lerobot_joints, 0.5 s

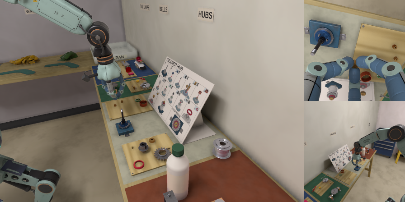R joints -12 29 87 3 49 -82, 537 135 127, 6 9 -99, -4 100 9, 6, tips 0 -10 146, 10 6 146, -10 6 146. Torso joints 146. Base. Camera 721 -580 490, -4 87 -48, 100 2 -6
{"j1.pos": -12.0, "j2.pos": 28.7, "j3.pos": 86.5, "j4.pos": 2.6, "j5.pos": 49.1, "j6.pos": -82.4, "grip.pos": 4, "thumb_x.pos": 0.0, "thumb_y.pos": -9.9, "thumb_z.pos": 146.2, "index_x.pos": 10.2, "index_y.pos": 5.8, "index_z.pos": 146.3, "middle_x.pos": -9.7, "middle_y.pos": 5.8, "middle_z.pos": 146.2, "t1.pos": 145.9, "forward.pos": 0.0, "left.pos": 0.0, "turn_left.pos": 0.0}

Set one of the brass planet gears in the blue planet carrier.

{"j1.pos": -1.0, "j2.pos": 29.9, "j3.pos": 90.0, "j4.pos": 11.8, "j5.pos": 43.7, "j6.pos": -65.9, "grip.pos": 0, "thumb_x.pos": 0.0, "thumb_y.pos": -6.1, "thumb_z.pos": 144.3, "index_x.pos": 4.9, "index_y.pos": 3.1, "index_z.pos": 143.5, "middle_x.pos": -4.4, "middle_y.pos": 3.0, "middle_z.pos": 143.4, "t1.pos": 145.8, "forward.pos": 0.0, "left.pos": 0.0, "turn_left.pos": 0.0}
